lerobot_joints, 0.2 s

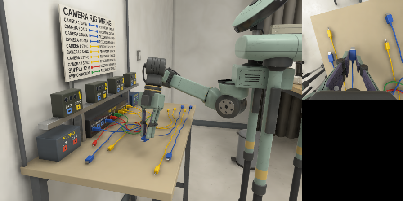R joints 26 103 -68 121 107 -87 25, 540 292 84, 7 27 -96, 97 -26 0, 17. Torso joints 581. Base. Camera 336 999 381, 25 -94 -23, -97 -26 0
{"j1.pos": 26.1, "j2.pos": 103.1, "j3.pos": -67.6, "j4.pos": 121.2, "j5.pos": 106.7, "j6.pos": -87.0, "j7.pos": 24.8, "grip.pos": 14, "t1.pos": 580.8, "forward.pos": 0.0, "left.pos": 0.0, "turn_left.pos": 0.0}

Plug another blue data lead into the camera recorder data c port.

{"j1.pos": 28.2, "j2.pos": 105.4, "j3.pos": -66.7, "j4.pos": 117.8, "j5.pos": 107.2, "j6.pos": -88.4, "j7.pos": 29.5, "grip.pos": 0, "t1.pos": 579.7, "forward.pos": 0.0, "left.pos": 0.0, "turn_left.pos": 0.0}
